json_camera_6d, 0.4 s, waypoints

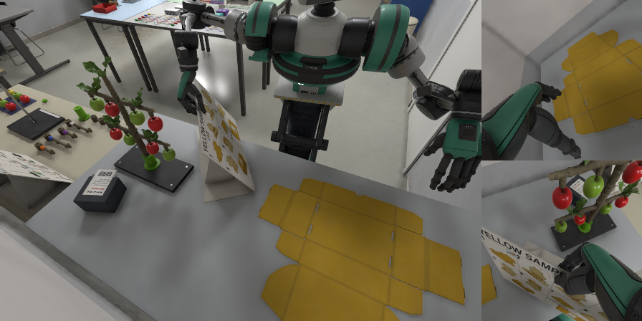R -135 -171 785, 59 70 41, -80 55 23, 0, tips 16 42 124, 20 54 126, 5 53 125, -12 51 122, -28 50 109. L 509 21 601, 6 66 75, 31 -73 61, 96, tips 15 12 123, 21 -106 124, 4 -106 125, -13 -107 122, -28 -104 102. Base. Camera 1497, -6 -66 -75
{"right": {"position": [-0.135, -0.171, 0.785], "rotation": [0.065, 0.460, -0.886, -0.805, 0.549, 0.225], "gripper": 0.000, "thumb": [0.016, 0.042, 0.124], "index": [0.020, 0.054, 0.126], "middle": [0.005, 0.053, 0.125], "ring": [-0.012, 0.051, 0.122], "little": [-0.028, 0.050, 0.109]}, "left": {"position": [0.509, 0.021, 0.601], "rotation": [-0.948, -0.197, 0.250, 0.312, -0.729, 0.609], "gripper": 0.096, "thumb": [0.015, 0.012, 0.123], "index": [0.021, -0.106, 0.124], "middle": [0.004, -0.106, 0.125], "ring": [-0.013, -0.107, 0.122], "little": [-0.028, -0.104, 0.102]}, "base": [0.000, 0.000, 0.000]}

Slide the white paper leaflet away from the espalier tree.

{"right": {"position": [-0.113, -0.081, 0.704], "rotation": [-0.355, 0.438, -0.826, -0.831, 0.256, 0.494], "gripper": 0.000, "thumb": [0.022, 0.083, 0.099], "index": [0.019, 0.029, 0.114], "middle": [0.005, 0.042, 0.119], "ring": [-0.011, 0.044, 0.118], "little": [-0.027, 0.050, 0.109]}, "left": {"position": [0.509, 0.021, 0.601], "rotation": [-0.948, -0.197, 0.250, 0.312, -0.729, 0.610], "gripper": 0.096, "thumb": [0.015, 0.012, 0.123], "index": [0.021, -0.106, 0.124], "middle": [0.004, -0.106, 0.125], "ring": [-0.013, -0.107, 0.122], "little": [-0.028, -0.104, 0.102]}, "base": [0.000, 0.000, 0.000]}
